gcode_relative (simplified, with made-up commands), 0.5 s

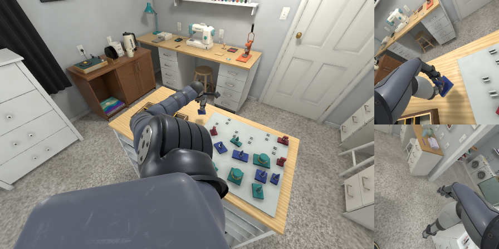R 496 -113 1293, 0 0 -100, 100 0 0, 96, tips 15 -12 123, 21 106 124, 4 106 125, -13 107 122, -28 104 102. L 289 757 954, 1 0 -100, -48 -88 -1, 8, tips 15 -36 124, 24 -58 125, 6 -61 125, -10 -42 56, -22 -42 51. Base. Head 79 46. Camera 65 79 1542, 13 68 -72, 98 -19 0

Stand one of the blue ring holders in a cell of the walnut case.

T2 G91 G1 X-80.7 Y18.3 Z0.0 A0.3 B0.1 C27.6 S0.0
